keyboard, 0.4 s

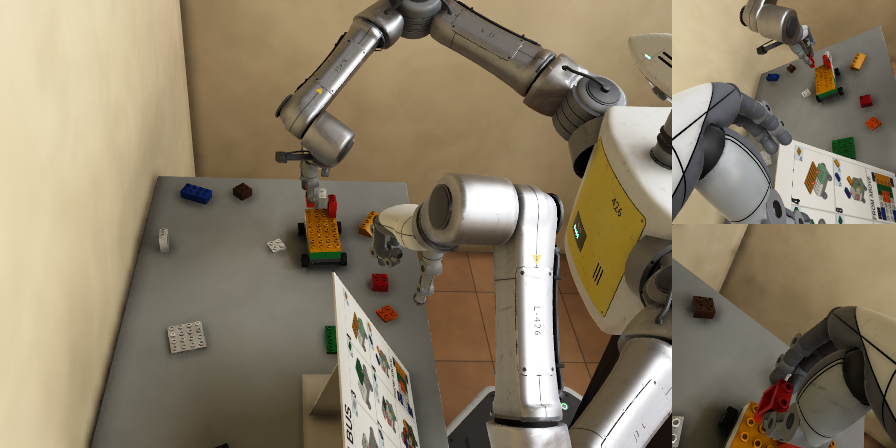R 0 952 1182, -2 100 1, -10 -1 100, 26, tips 15 29 134, 26 71 136, 7 71 135, -11 46 60. L 134 706 703, 0 100 0, 48 0 -87, 67, tips 12 -9 134, 25 -92 136, 7 -92 135, -11 -43 71. Base. Camera 1076, 4 66 75, 100 -6 0

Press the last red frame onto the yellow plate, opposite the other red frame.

R> f22 e1 x15 thumb 0 -1 0 L> x1
